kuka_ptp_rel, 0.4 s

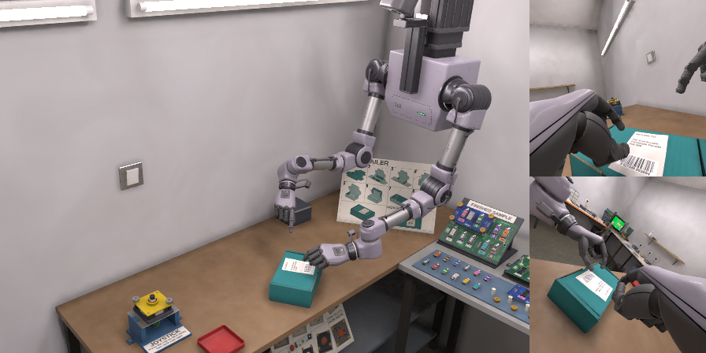R joints 14 -6 85 36 -69 -58, 543 -96 155, 14 19 -97, 57 79 24, 0, tips 32 78 95, 26 110 121, 5 40 64, -11 38 59, -27 36 54. L joints 6 -4 73 81 -21 -60, 571 87 110, 50 -53 -68, -83 -8 -55, 9, tips 15 -29 125, 22 -64 125, 5 -44 74, -11 -40 66, -27 -38 59. Torso joints 725. Base. Camera 1508 1339 1119, -47 -79 -40, -86 50 2

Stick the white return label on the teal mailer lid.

R: PTP_REL {A1 1.55, A2 -0.30, A3 -5.52, A4 0.75, A5 3.15, A6 -2.52}
L: PTP_REL {A1 -4.73, A2 -0.26, A3 8.32, A4 -9.37, A5 -0.39, A6 9.83}
L: GRIP(14.3)
L: SET_thumb({thumb_x -0.1, thumb_y 4.7, thumb_z 0.0})
L: SET_index({index_x -0.3, index_y -4.6, index_z 0.0})
